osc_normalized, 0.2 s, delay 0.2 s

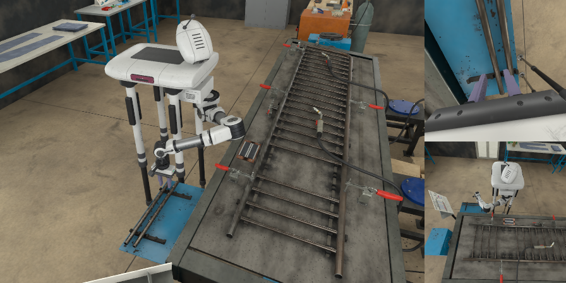R 167 -430 118, 0 -1 -100, -100 0 0, 36. Base. Camera 822 -1481 1248, -29 76 -58, 94 35 -1

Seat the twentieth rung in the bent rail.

[-0.002, -0.174, -0.119, 0.000, 0.000, 0.000, 0.34, 0.000, 0.000, 0.000]
